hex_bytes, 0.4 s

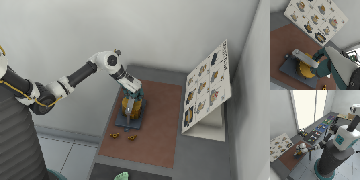R 19 894 961, -2 100 0, 99 2 -17, 24, tips 15 29 124, 24 67 125, 6 67 125, -10 43 56, -22 42 51. Base. Camera 999, 2 66 75, 100 -4 0

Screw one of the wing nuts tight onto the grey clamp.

69F83F67C7FA7EF3DD8537FE76A80380288C80280188C8038027E18397F87F7829800800800
